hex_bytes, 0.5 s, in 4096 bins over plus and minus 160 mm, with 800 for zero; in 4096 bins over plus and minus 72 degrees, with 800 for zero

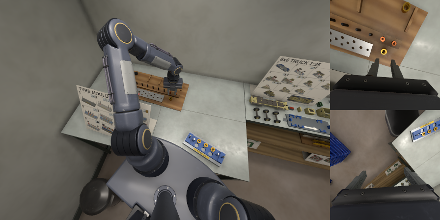R 558 417 -13, 0 100 0, -62 0 78, 110. L 46 690 505, 0 100 0, 100 0 -6, 33. Base. Head 35 61. Camera 1575, 0 88 48, 100 0 0

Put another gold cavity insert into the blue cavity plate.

8008067FF80080080000085C7CB8A27FF7FC80CB35800800800800800
